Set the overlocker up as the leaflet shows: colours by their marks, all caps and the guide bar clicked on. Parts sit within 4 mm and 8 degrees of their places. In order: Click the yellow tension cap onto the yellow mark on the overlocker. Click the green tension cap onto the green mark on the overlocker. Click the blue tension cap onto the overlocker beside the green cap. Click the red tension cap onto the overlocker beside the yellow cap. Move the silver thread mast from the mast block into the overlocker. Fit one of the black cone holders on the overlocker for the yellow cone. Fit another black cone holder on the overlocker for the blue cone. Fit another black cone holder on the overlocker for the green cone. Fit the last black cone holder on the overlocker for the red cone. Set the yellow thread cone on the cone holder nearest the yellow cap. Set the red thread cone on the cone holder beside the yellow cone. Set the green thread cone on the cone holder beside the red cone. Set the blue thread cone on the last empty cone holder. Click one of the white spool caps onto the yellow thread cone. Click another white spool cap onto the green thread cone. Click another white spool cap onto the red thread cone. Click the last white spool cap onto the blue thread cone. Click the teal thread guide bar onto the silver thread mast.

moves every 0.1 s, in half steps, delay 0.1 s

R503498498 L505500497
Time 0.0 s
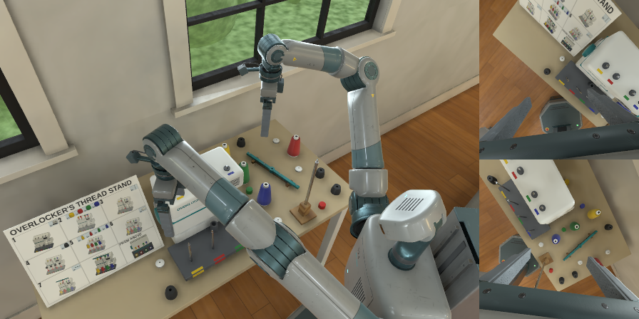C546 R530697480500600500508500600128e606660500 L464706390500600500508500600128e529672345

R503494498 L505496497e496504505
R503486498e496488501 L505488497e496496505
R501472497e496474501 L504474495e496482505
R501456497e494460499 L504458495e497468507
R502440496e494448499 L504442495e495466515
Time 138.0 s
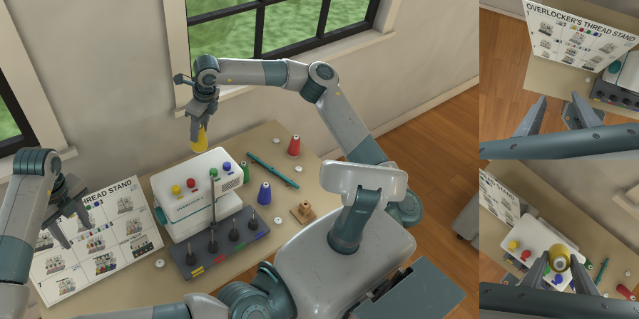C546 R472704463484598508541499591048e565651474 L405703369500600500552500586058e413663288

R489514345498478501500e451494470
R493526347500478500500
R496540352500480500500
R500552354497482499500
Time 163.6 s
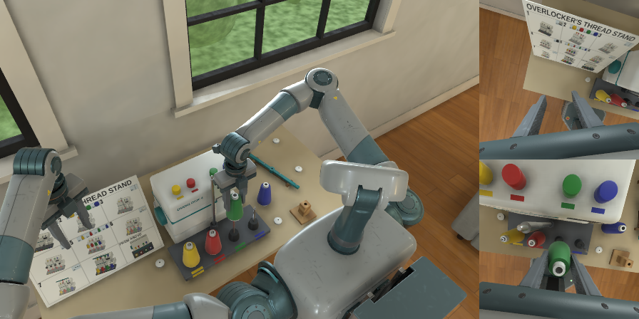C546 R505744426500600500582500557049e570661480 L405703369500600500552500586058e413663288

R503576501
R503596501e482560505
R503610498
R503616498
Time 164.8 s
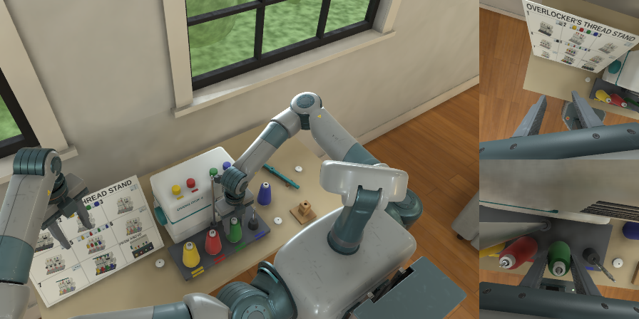C546 R505780426500600500582500557049e564685481 L405703369500600500552500586058e413663288

hold
hold
R503496501
R503484498
R505466497
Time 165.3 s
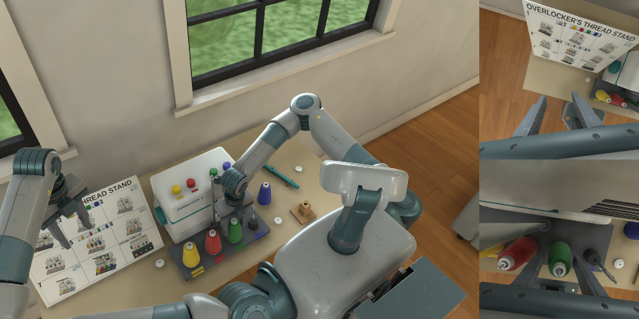C546 R505780426501600500582500557064e564685481 L405703369500600500552500586058e413663289

R509434492e503450498
R517406489
R532388494
R548388504500500500504
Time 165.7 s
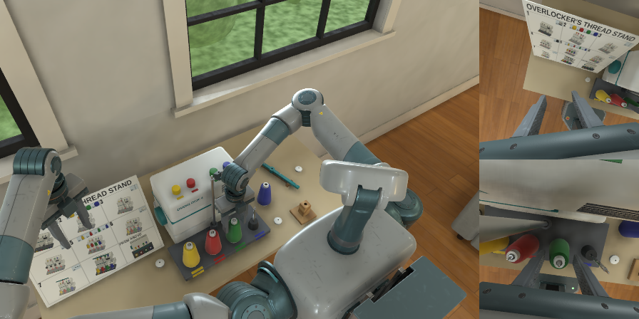C546 R506770425500600500582500557064e566676481 L405703369500600500552500586058e413663288

R565404534
R579426563500500500503
R586452592e634472537
R589474607e642490534
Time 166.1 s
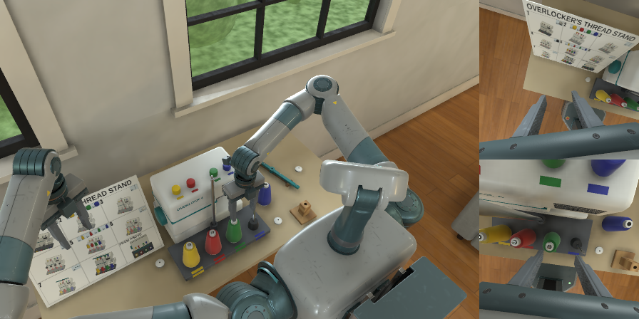C546 R514756429500600500582500557071e576669484 L405703369500600500552500586058e413663288

R584500617e642510531
R579520621e633524525
R566538624e617536519
R556552626e600542514
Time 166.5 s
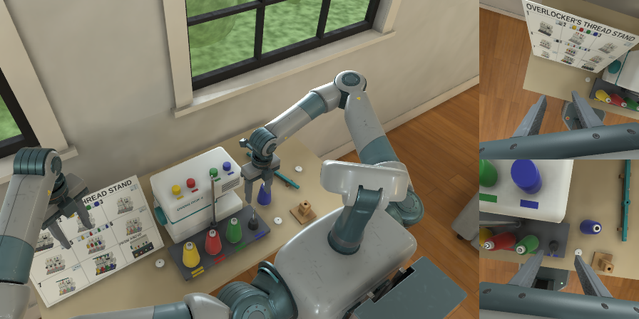C546 R527754447500600500582501557071e599669489 L405703369500600500552500586058e413663288

R542560623
R532562615
R522552593
R515538567
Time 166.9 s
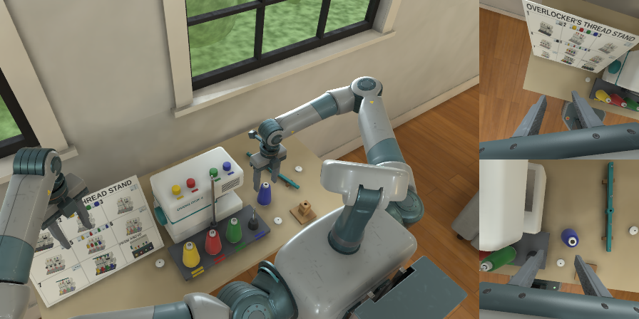C546 R534763466500600499582500557071e613675491 L405703369500600500552500586058e413663288

R511520538
hold
R504502507
hold
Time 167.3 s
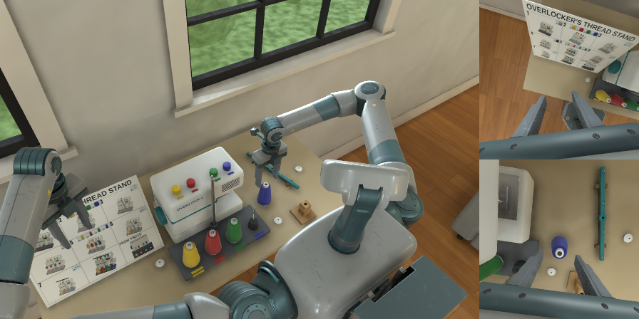C546 R536768475500600500582500557071e617679492 L405703369500600500552500586058e413663288

hold
hold
hold
R501498497
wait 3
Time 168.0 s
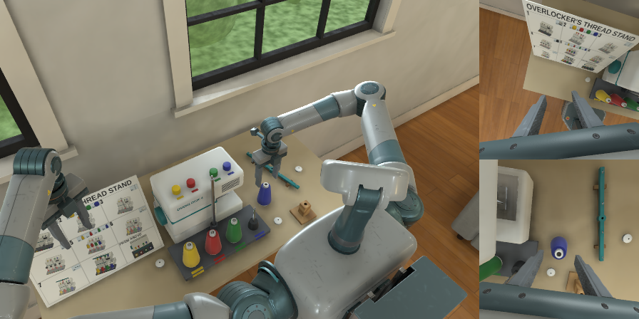C546 R536768475500600500582500557071e617679492 L405703369500600500552500586058e413663288

hold
R502510499
R502524499
R503548501
R501566502
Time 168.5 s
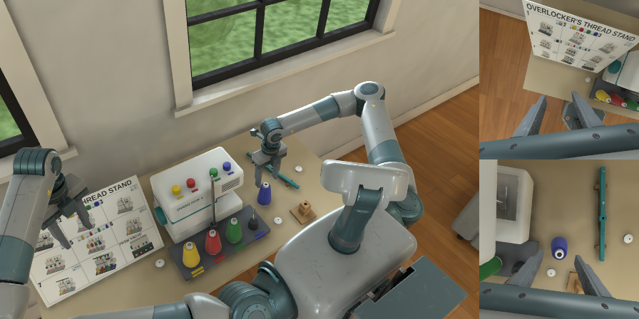C546 R536770475500600500582500557071e616680492 L405703369500600500552500586058e413663288

R503578501e485540503
R502578499
R504564499
R502546499
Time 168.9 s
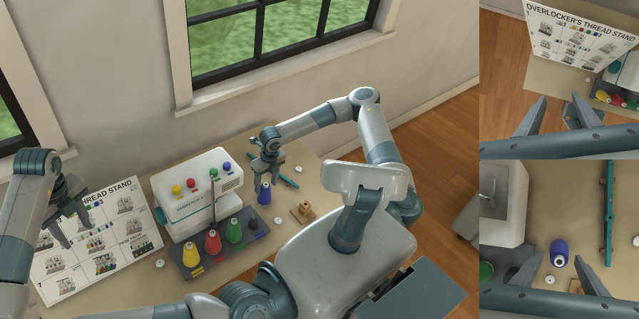C546 R536782475500600500582500557071e614687492 L405703369500600500552500586058e413663288

R502528499
hold
hold
R502500499500500500460
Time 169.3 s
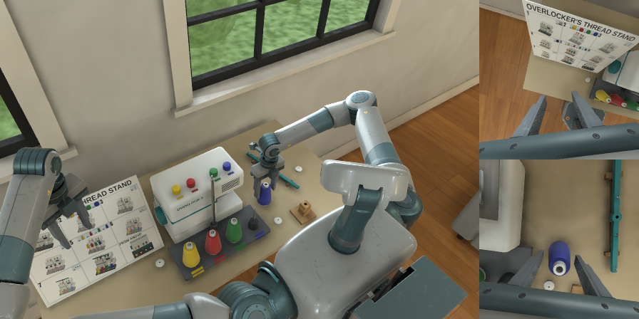C546 R536787475500600500582500557071e614689492 L405703369500600500552500586058e413663288

R503498498500500500460
R503498498500500500460
R504498499500500500490
R503496501500500500490
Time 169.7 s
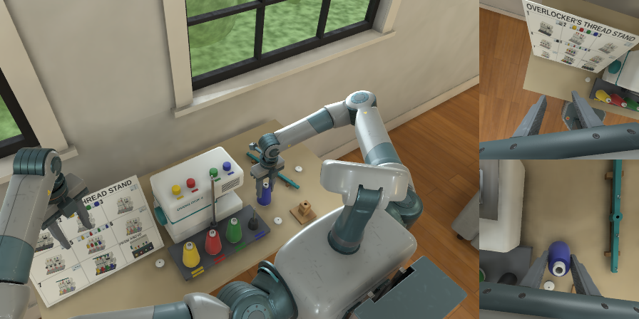C546 R536787475500600500582500557048e614689492 L405703369500600500552500586058e413663288

R503486501500500500490
R502470499
R501442494
R501414487
R499390477
